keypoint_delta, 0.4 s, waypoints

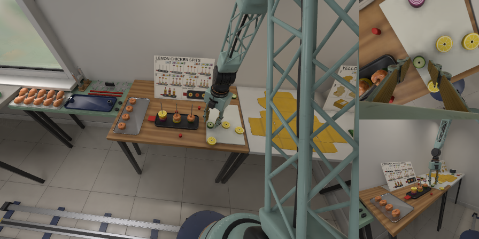R 199 729 570, 0 100 0, 74 0 -67, 60. Camera 786, 0 78 63, 100 0 0

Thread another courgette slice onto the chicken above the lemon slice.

R500519499501499503499500501
